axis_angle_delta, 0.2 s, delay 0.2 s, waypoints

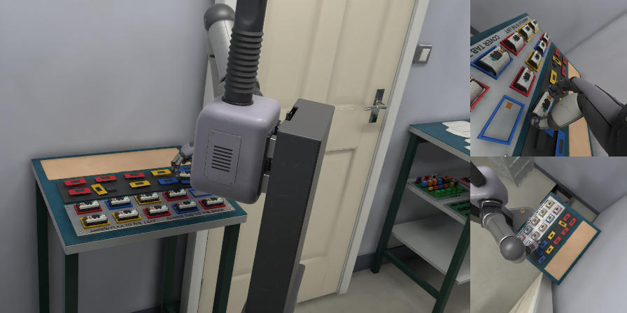R 245 -309 910, 1 0 -100, 88 47 1, 51, tips 12 8 104, 19 72 106, 5 72 105, -8 36 46. Base. Camera -201 1023 1626, 21 -89 -41, -95 -28 13

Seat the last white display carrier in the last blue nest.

position: -5.7 0.8 -1.8; rotation: -0.01 0.03 1.00 17.4; gripper: 3.6; thumb: 0.1 1.6 -0.2; index: 0.0 -0.8 0.0; middle: 0.0 -0.9 -0.1; ring: 0.0 -0.1 0.1
base: 0.0 0.0 0.0
